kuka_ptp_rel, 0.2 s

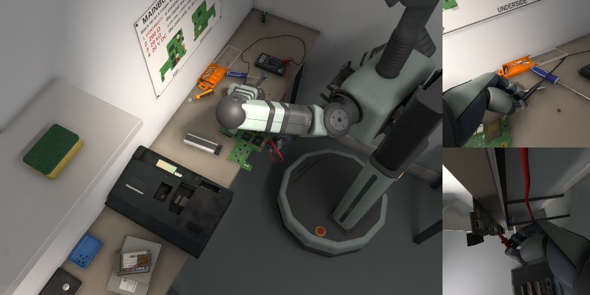R joints 35 2 69 70 -26 -35 13, 230 238 718, -40 63 67, 33 78 -54, 5, tips 13 29 104, 20 46 105, 6 46 105, -8 36 47. L joints 124 52 29 132 19 42 -2, 471 189 789, 21 -48 -85, -91 -41 1, 5, tips 12 -29 105, 19 -46 105, 5 -46 105, -8 -36 47. Torso joints 612. Base. Camera -184 821 1971, 38 -30 -87, -67 -74 -4

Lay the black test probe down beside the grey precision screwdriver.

R: PTP_REL {A1 -0.30, A2 1.15, A3 -0.33, A4 1.33, A5 0.30, A6 0.92, A7 0.58}
R: GRIP(0.0)
L: PTP_REL {A1 0.00, A2 -0.03, A3 0.02, A4 0.02, A5 0.03, A6 0.03, A7 0.05}
L: GRIP(0.0)
